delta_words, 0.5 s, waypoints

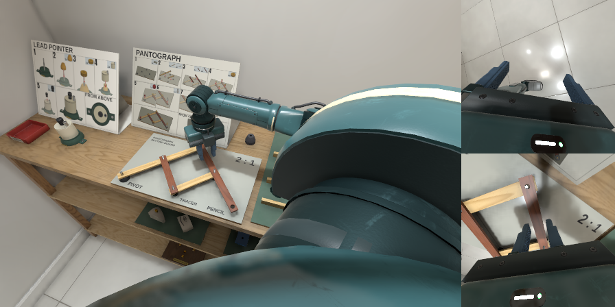R -77 527 498, 0 100 1, 91 0 41, 32. L -296 880 -157, -8 82 -56, -65 39 66, 110. Base. Head -48 46. Camera 1427, 0 72 69, 100 0 0

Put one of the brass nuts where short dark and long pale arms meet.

R right 48 up 75 near 23 tipaway 2 cw 1 tipleft 1 open 8 L right 0 B500500500
